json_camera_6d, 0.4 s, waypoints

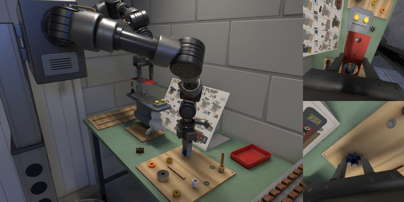R 162 229 945, 4 94 33, 21 32 -92, 41. L -30 -112 1055, 3 94 33, -82 22 -53, 57. Base. Camera 560, -3 -94 -34
{"right": {"position": [0.162, 0.229, 0.945], "rotation": [0.978, -0.102, 0.182, 0.206, 0.321, -0.925], "gripper": 0.041}, "left": {"position": [-0.030, -0.112, 1.055], "rotation": [0.573, 0.257, -0.778, -0.819, 0.217, -0.531], "gripper": 0.057}, "base": [0.000, 0.000, 0.000]}

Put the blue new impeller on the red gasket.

{"right": {"position": [0.162, 0.229, 0.945], "rotation": [0.978, -0.104, 0.182, 0.206, 0.319, -0.925], "gripper": 0.036}, "left": {"position": [-0.030, -0.101, 1.059], "rotation": [0.574, 0.258, -0.777, -0.818, 0.219, -0.532], "gripper": 0.048}, "base": [0.000, 0.000, 0.000]}
